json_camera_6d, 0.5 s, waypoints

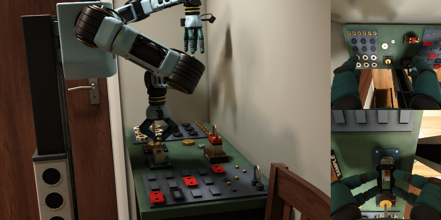R -22 109 1462, 5 98 21, -99 8 -14, 24, tips 19 -20 109, 19 20 109, -19 20 109, -19 -20 109. L 113 -241 1622, 5 98 21, 14 20 -97, 112, tips 19 66 131, 19 -66 131, -19 -66 131, -19 66 131. Base. Camera 1305, -5 -98 -21
{"right": {"position": [-0.022, 0.109, 1.462], "rotation": [0.150, 0.199, -0.968, -0.987, 0.080, -0.136], "gripper": 0.024, "thumb": [0.019, -0.020, 0.109], "index": [0.019, 0.020, 0.109], "middle": [-0.019, 0.020, 0.109], "ring": [-0.019, -0.020, 0.109]}, "left": {"position": [0.113, -0.241, 1.622], "rotation": [0.988, -0.079, 0.131, 0.144, 0.200, -0.969], "gripper": 0.112, "thumb": [0.019, 0.066, 0.131], "index": [0.019, -0.066, 0.131], "middle": [-0.019, -0.066, 0.131], "ring": [-0.019, 0.066, 0.131]}, "base": [0.000, 0.000, 0.000]}

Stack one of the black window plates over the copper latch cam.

{"right": {"position": [-0.027, 0.110, 1.469], "rotation": [0.160, 0.204, -0.966, -0.986, 0.088, -0.144], "gripper": 0.009, "thumb": [0.019, -0.014, 0.106], "index": [0.019, 0.012, 0.104], "middle": [-0.019, 0.012, 0.104], "ring": [-0.019, -0.011, 0.104]}, "left": {"position": [0.113, -0.241, 1.622], "rotation": [0.988, -0.081, 0.131, 0.145, 0.201, -0.969], "gripper": 0.112, "thumb": [0.019, 0.066, 0.131], "index": [0.019, -0.066, 0.131], "middle": [-0.019, -0.066, 0.131], "ring": [-0.019, 0.066, 0.131]}, "base": [0.000, 0.000, 0.000]}
